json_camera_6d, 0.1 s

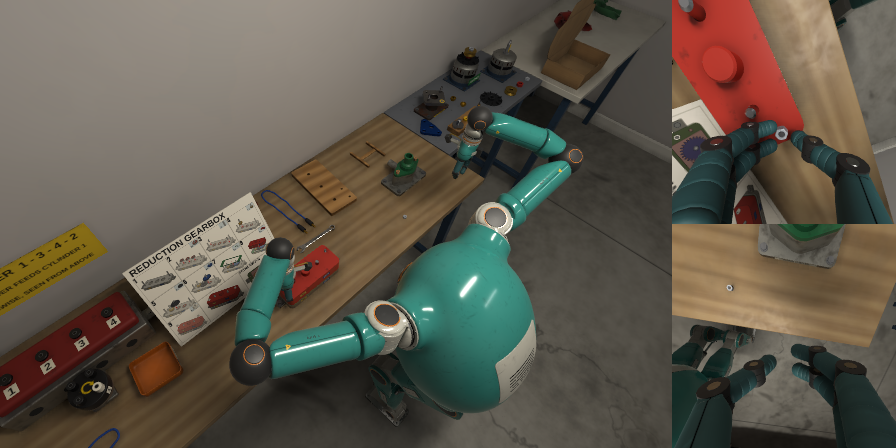R 428 -182 1368, -3 59 81, 56 -66 50, 16, tips 0 -17 145, 12 16 147, -12 16 146. L -151 208 1216, -2 59 81, 26 78 -56, 14, tips 0 16 145, 12 -16 146, -12 -15 146. Base. Camera 1195, 2 -59 -81
{"right": {"position": [0.428, -0.182, 1.368], "rotation": [-0.831, -0.464, 0.307, 0.555, -0.663, 0.502], "gripper": 0.016, "thumb": [0.000, -0.017, 0.145], "index": [0.012, 0.016, 0.147], "middle": [-0.012, 0.016, 0.146]}, "left": {"position": [-0.151, 0.208, 1.216], "rotation": [0.965, -0.201, 0.168, 0.261, 0.785, -0.562], "gripper": 0.014, "thumb": [0.000, 0.016, 0.145], "index": [0.012, -0.016, 0.146], "middle": [-0.012, -0.015, 0.146]}, "base": [0.000, 0.000, 0.000]}

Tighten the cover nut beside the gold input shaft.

{"right": {"position": [0.428, -0.182, 1.368], "rotation": [-0.831, -0.464, 0.307, 0.555, -0.663, 0.502], "gripper": 0.016, "thumb": [0.000, -0.017, 0.145], "index": [0.012, 0.016, 0.147], "middle": [-0.012, 0.016, 0.146]}, "left": {"position": [-0.150, 0.208, 1.215], "rotation": [0.736, -0.541, 0.408, 0.677, 0.604, -0.420], "gripper": 0.015, "thumb": [0.000, 0.017, 0.145], "index": [0.012, -0.015, 0.147], "middle": [-0.012, -0.015, 0.147]}, "base": [0.000, 0.000, 0.000]}
